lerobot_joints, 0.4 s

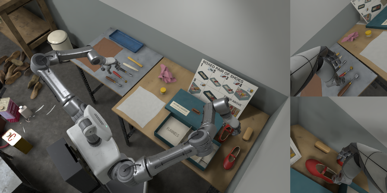R joints 102 45 -119 72 88 -79 123, 791 -353 132, 0 1 -100, 21 -98 -1, 57, tips 13 14 134, 25 88 135, 7 88 135, -11 88 131. L joints 36 124 -51 114 -71 32 -171, 469 493 194, 1 0 -100, -100 0 -1, 45, tips 14 -20 134, 25 -81 135, 6 -81 135, -11 -82 131. Torso joints 633. Base. Camera 16 -533 1493, 31 45 -84, 78 -63 -4
{"right_j1.pos": 102.0, "right_j2.pos": 44.6, "right_j3.pos": -118.5, "right_j4.pos": 71.9, "right_j5.pos": 88.4, "right_j6.pos": -78.9, "right_j7.pos": 122.8, "right_grip.pos": 55, "right_thumb_x.pos": 12.7, "right_thumb_y.pos": 14.5, "right_thumb_z.pos": 133.9, "right_index_x.pos": 24.7, "right_index_y.pos": 87.7, "right_index_z.pos": 135.2, "right_middle_x.pos": 6.5, "right_middle_y.pos": 87.7, "right_middle_z.pos": 135.4, "right_ring_x.pos": -11.4, "right_ring_y.pos": 88.4, "right_ring_z.pos": 131.4, "left_j1.pos": 35.5, "left_j2.pos": 123.6, "left_j3.pos": -51.4, "left_j4.pos": 113.8, "left_j5.pos": -71.1, "left_j6.pos": 31.6, "left_j7.pos": -170.9, "left_grip.pos": 44, "left_thumb_x.pos": 13.5, "left_thumb_y.pos": -19.7, "left_thumb_z.pos": 133.7, "left_index_x.pos": 24.7, "left_index_y.pos": -81.4, "left_index_z.pos": 135.3, "left_middle_x.pos": 6.4, "left_middle_y.pos": -81.3, "left_middle_z.pos": 135.3, "left_ring_x.pos": -11.2, "left_ring_y.pos": -82.4, "left_ring_z.pos": 131.4, "t1.pos": 632.7, "forward.pos": 0.0, "left.pos": 0.0, "turn_left.pos": 0.0}

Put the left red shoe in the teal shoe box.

{"right_j1.pos": 98.6, "right_j2.pos": 42.6, "right_j3.pos": -119.7, "right_j4.pos": 71.5, "right_j5.pos": 86.9, "right_j6.pos": -76.6, "right_j7.pos": 126.1, "right_grip.pos": 55, "right_thumb_x.pos": 12.3, "right_thumb_y.pos": 14.3, "right_thumb_z.pos": 133.9, "right_index_x.pos": 24.7, "right_index_y.pos": 88.1, "right_index_z.pos": 135.2, "right_middle_x.pos": 6.5, "right_middle_y.pos": 88.2, "right_middle_z.pos": 135.4, "right_ring_x.pos": -11.4, "right_ring_y.pos": 88.8, "right_ring_z.pos": 131.3, "left_j1.pos": 35.5, "left_j2.pos": 123.6, "left_j3.pos": -51.3, "left_j4.pos": 113.8, "left_j5.pos": -71.1, "left_j6.pos": 31.7, "left_j7.pos": -170.9, "left_grip.pos": 44, "left_thumb_x.pos": 13.5, "left_thumb_y.pos": -19.3, "left_thumb_z.pos": 133.9, "left_index_x.pos": 24.7, "left_index_y.pos": -81.7, "left_index_z.pos": 135.2, "left_middle_x.pos": 6.5, "left_middle_y.pos": -81.4, "left_middle_z.pos": 135.4, "left_ring_x.pos": -11.3, "left_ring_y.pos": -81.9, "left_ring_z.pos": 131.3, "t1.pos": 632.7, "forward.pos": 0.0, "left.pos": 0.0, "turn_left.pos": 0.0}
